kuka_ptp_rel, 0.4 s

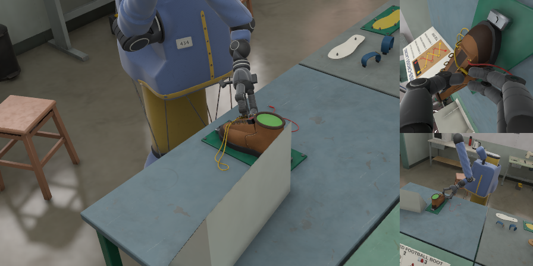R joints 144 -3 -134 133 -73 -12 75, 699 -107 886, 73 -40 -55, -34 49 -80, 7, tips 0 -16 159, 15 14 160, -15 13 160. Torso joints 407. Base. Camera 1942 -880 1911, -73 35 -59, 49 87 -9

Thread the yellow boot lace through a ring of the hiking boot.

PTP_REL {A1 0.02, A2 0.00, A3 0.01, A4 0.12, A5 -0.03, A6 -0.02, A7 0.10}
GRIP(0.0)
SET_thumb({thumb_x 0.0, thumb_y 6.4, thumb_z 0.0})
SET_index({index_x 0.0, index_y -5.2, index_z -0.4})
SET_middle({middle_x 0.0, middle_y -6.9, middle_z 0.0})
